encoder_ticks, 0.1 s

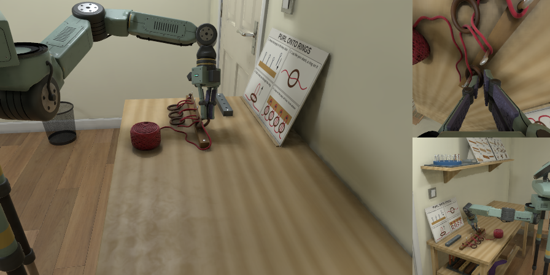R joints -53 109 96 94 47 80 -134, 706 -36 62, -21 -35 -91, 96 9 -26, 9. Torso joints 586. Base. Camera 194 -746 462, 51 71 -49, 82 -57 4
1444,3288,3138,3122,2581,2962,526,9,586,0,0,2048

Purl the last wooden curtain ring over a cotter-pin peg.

1364,3286,3096,3212,2611,2868,544,0,586,0,0,2048
